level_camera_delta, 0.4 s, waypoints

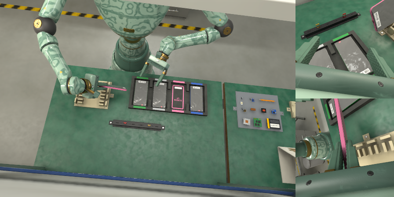R -146 979 422, 58 75 33, -16 50 -85, 8. L 87 992 477, -44 48 -76, -75 26 61, 98. Base. Camera 1131, 7 94 35, 100 -8 0

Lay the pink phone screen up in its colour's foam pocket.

R557506519529502509492 L474485516483529494500 B500500500
